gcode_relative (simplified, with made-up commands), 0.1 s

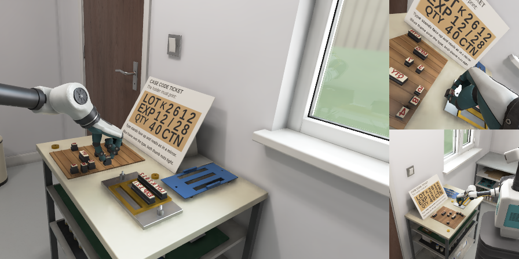R 366 -530 80, 0 0 -100, 94 -34 0, 3, tips 15 34 124, 16 61 125, 7 45 63, -10 42 56, -22 42 50. Base. Camera -184 -1095 458, 85 42 -33, 48 -87 11

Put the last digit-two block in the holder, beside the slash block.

G91 G1 X-1.1 Y-21.7 Z0.2 A0.0 B0.0 C0.0 S0.0
